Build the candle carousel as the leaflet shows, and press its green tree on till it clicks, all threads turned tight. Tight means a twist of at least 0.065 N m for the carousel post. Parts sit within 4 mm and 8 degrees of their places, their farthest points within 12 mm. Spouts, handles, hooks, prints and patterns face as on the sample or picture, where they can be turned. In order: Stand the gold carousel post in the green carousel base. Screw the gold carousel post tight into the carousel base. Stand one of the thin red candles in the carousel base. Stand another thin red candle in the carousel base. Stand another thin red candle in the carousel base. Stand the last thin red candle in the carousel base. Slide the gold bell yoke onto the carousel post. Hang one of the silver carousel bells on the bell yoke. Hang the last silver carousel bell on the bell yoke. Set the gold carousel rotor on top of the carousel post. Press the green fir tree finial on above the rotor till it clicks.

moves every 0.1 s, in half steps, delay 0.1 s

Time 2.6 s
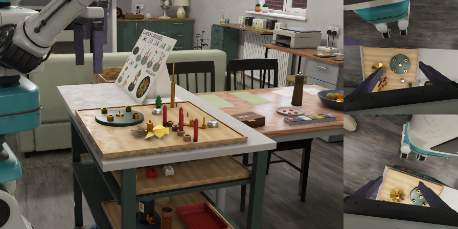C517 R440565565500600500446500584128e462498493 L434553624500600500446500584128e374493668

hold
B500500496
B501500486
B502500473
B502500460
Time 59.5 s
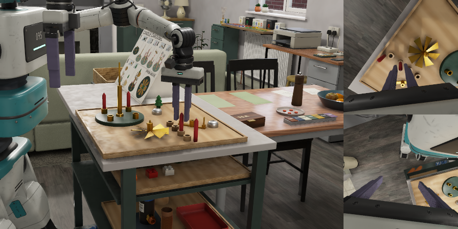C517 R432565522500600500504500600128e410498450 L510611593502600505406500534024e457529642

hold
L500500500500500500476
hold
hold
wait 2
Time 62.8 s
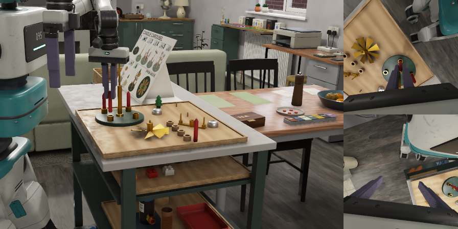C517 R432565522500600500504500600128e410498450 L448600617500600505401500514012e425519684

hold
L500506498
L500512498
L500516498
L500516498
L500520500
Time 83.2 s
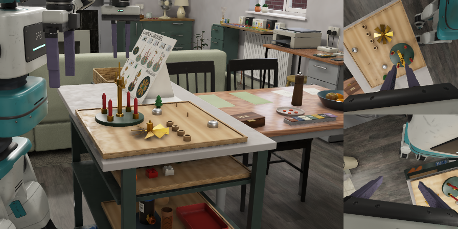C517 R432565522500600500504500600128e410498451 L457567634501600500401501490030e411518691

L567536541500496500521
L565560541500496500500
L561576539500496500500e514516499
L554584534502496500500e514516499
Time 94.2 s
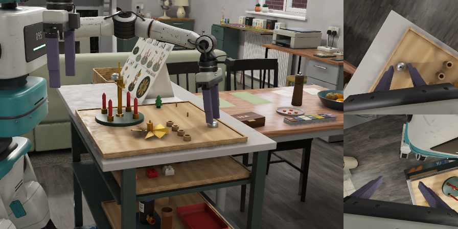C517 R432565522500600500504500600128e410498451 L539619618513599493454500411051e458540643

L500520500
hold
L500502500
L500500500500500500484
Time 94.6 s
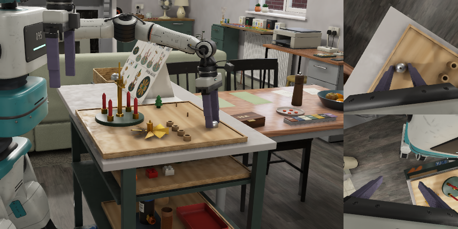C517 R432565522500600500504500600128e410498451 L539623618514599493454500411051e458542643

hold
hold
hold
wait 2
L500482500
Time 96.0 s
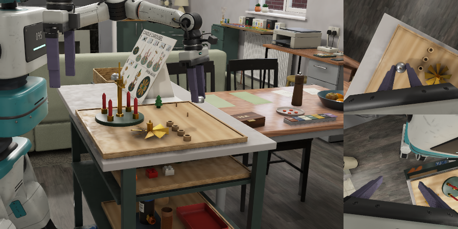C517 R432565522500600500504500600128e410498450 L522599619514599492445501416038e450525659

L402452502500518502500
L399456504500518504500
L399458504500520504500
L397460504500520502500
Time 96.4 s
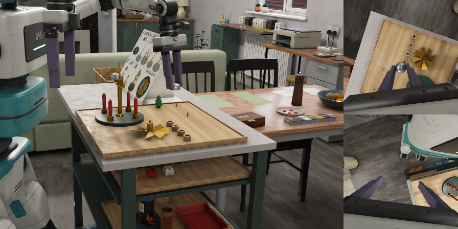C517 R432565522500600500504500600128e410498450 L501589620512599490434501425038e437518673

L397460504500518502500
L397460504500518504500e443494540
L397462504500518504500e443496536
L402466502500514502500
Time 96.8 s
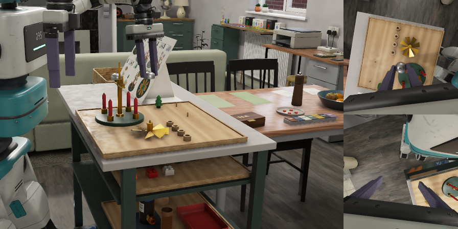C517 R432565522500600500504500600128e410498450 L479580621511599489424501435038e424517684

L408472503500510502500
L428480502
L452488502500504502500
L472496502
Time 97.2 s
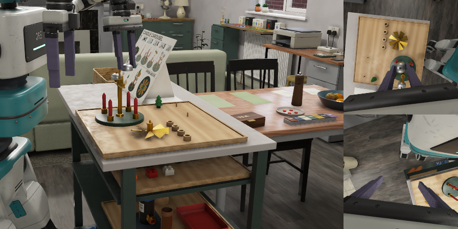C517 R432565522500600500504500600128e410498450 L461574622511599488420501439038e413519691

L486502501
hold
hold
hold
hold
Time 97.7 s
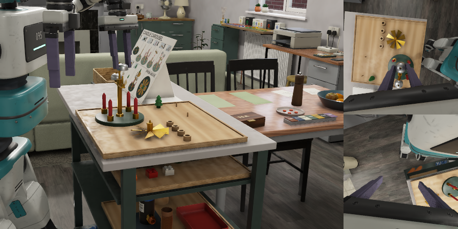C517 R432565522500600500504500600128e410498451 L458575622510599488420501440038e411520692

hold
L500512500500500502500
L500522500
L502524500
L500522500
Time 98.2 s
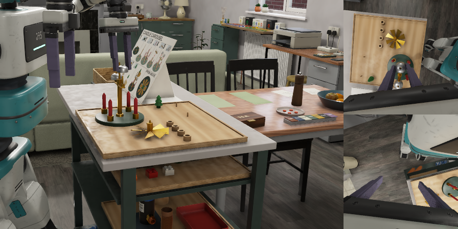C517 R432565522500600500504500600128e410498450 L458577622509599488420500440038e412521692

L498520500
L500520500
L500524500
L500528500e498502502
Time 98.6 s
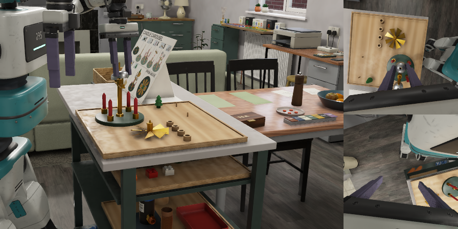C517 R432565522500600500504500600128e410498451 L458581622509599488420500440038e412523693

L500524498
L500516498
L500510498
hold
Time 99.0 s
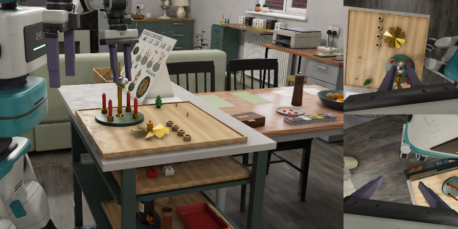C517 R432565522500600500504500600128e410498451 L458587621509599488420500440038e412523693

L500500500
hold
L500500500500500500513
hold
hold
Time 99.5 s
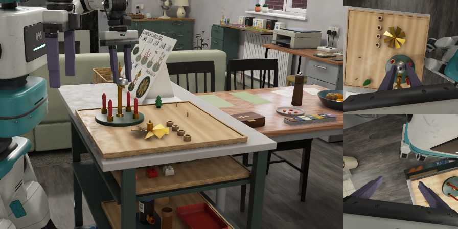C517 R432565522500600500504500600128e410498450 L458587621509599488420500440038e412523693

hold
hold
hold
L500498500
L502484498
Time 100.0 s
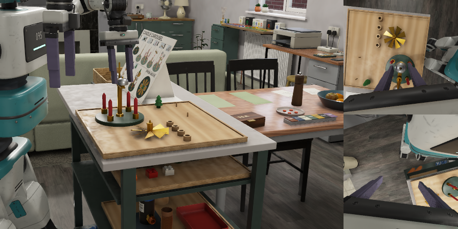C517 R432565522500600500504500600128e410498451 L458587621509599488420500440051e412523693

L506472494
L522476480502500502500
L537488461504502502479
L554512444506504504500
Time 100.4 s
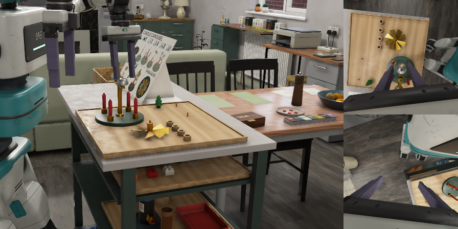C517 R432564523500600500504500600128e410498451 L462583618508599489420500440051e415520691

L561536437508506507500
L561556437510506507500e589480417
L559566440510506505500
L554572446508506505500
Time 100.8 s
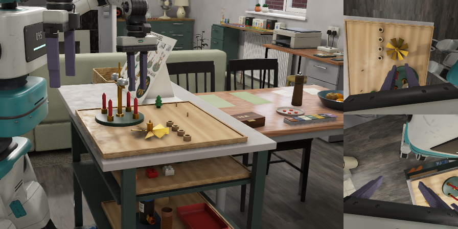C517 R432565522500600500504500600128e410498451 L474591604502600495417499444030e433514675

L546574453508504503500
L533562466504502500500
L522542480
L513526491
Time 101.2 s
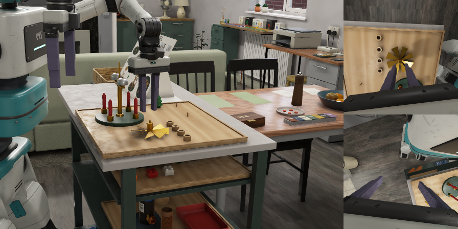C517 R432565522500600500504500600128e410498451 L483605595499600500416499446030e447518659

L506514498
L502506500500500500500
hold
hold
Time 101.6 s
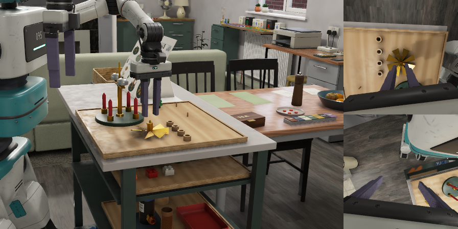C517 R432565522500600500504500600128e410498451 L484608594500600500416500446030e448520657

hold
L500500500
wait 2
L500518500
L500534500
L500544500
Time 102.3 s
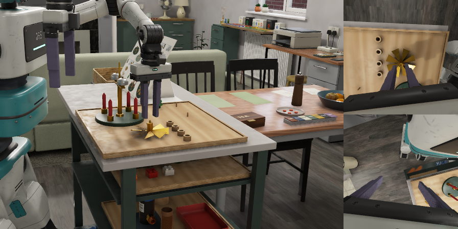C517 R432565522500600500504500600128e410498450 L484611594499600500416500446030e449521657

L500544500500502498500e509512491
L500534498
L500522500
L500512500
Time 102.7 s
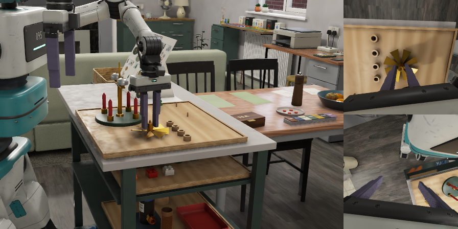C517 R432565522500600500504500600128e410498450 L484619594500600500415500447030e450524656

hold
L500500500
L500500500500500500483
hold
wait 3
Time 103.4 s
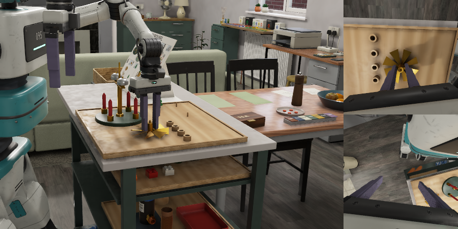C517 R432565522500600500504500600128e410498450 L484620594500600500415500447030e451524656

hold
hold
hold
L500482500
L500462500
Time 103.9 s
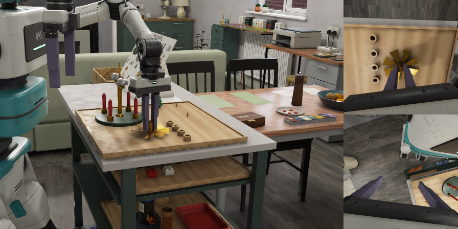C517 R432565522500600500504500600128e410498450 L484620594500600500415500447018e451524656

L498438502500498500500
L493418508500496500500
L485406517500492500500
L478404524500488502500
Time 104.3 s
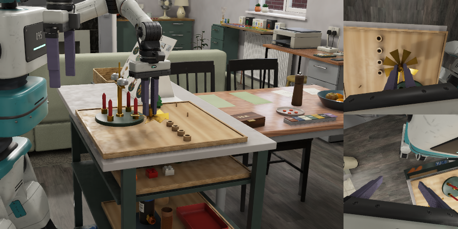C517 R432565522500600500504500600128e410498450 L483605595501600500417500445018e448519658

L473406532500484502500e459460531
L471410538502484500500e453460533
L467414542502484500500e451466534
L462418545500484502500e451476538
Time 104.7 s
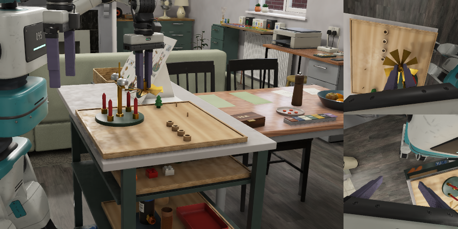C517 R432565522500600500504500600128e410498450 L477584603501600500423501436018e439510666

L460422551500482502500e447482542
L456428555502482500500e445486542
L451436560502484500500e442496546
L447448566500484502500e438506549
